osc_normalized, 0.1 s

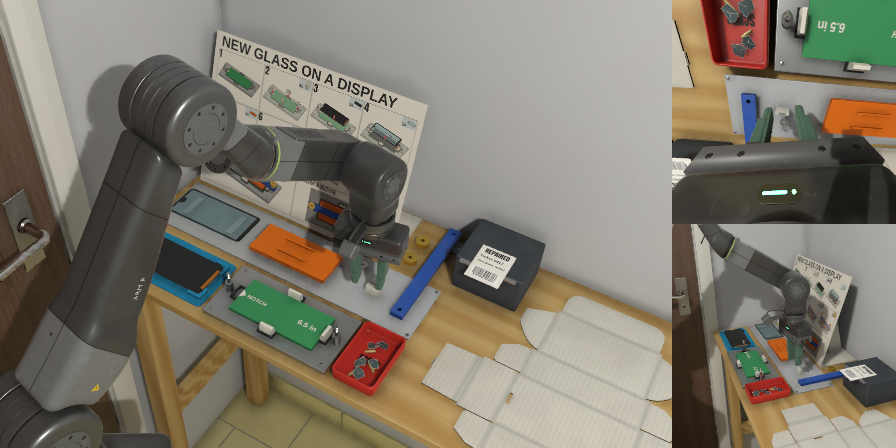R 411 -433 54, 0 0 -100, 38 93 0, 31. Camera -493 -339 1051, 72 -3 -69, -2 -100 2

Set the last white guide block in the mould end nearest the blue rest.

[0.021, -0.016, -0.020, 0.000, 0.002, -0.126, 0.44]
